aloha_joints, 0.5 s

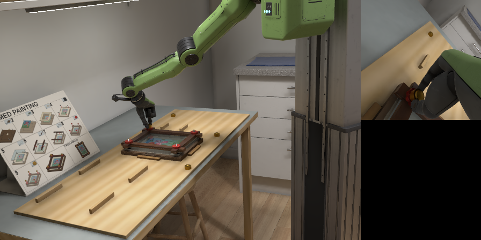R joints 29 37 29 -87 107, 341 -588 80, -12 12 -99, -72 -70 0, 9, tips 15 30 124, 15 63 125, 7 45 62, -10 42 56. Torso joints 887. Base. Camera 997 1064 648, -42 -86 -30, -88 46 -7
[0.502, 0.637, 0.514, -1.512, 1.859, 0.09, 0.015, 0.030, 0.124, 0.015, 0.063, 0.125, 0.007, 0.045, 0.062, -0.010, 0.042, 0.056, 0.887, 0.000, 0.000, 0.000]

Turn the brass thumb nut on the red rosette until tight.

[0.430, 0.641, 0.632, -1.524, 1.783, 0.00, 0.016, 0.034, 0.123, 0.016, 0.059, 0.124, 0.007, 0.045, 0.063, -0.010, 0.042, 0.056, 0.887, 0.000, 0.000, 0.000]
